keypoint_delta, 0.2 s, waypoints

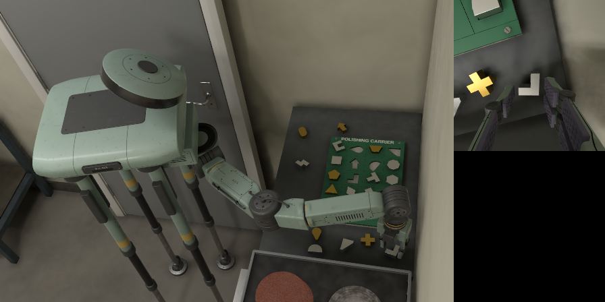R 216 1531 813, 0 100 0, 85 0 -52, 44. Base. Camera 1578, -15 76 63, 98 19 0

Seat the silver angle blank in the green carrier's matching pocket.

R499510502 B500500500
